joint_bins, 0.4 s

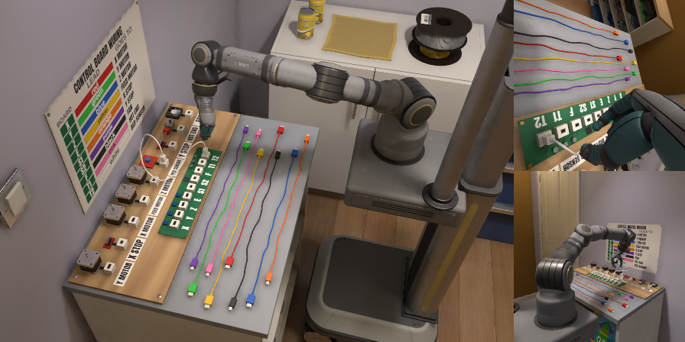R joints -37 62 -64 59 -101 -92 44, 580 143 993, 31 -9 -94, -43 88 -23, 12, tips 12 23 104, 13 57 105, 5 37 62. Torso joints 571. Base. Camera 173 1101 1960, 17 -65 -74, -97 -26 0

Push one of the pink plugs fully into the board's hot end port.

124 133 117 123 89 90 106 38 128 128 128 128 128 128 128 128 129 128 128 128 128
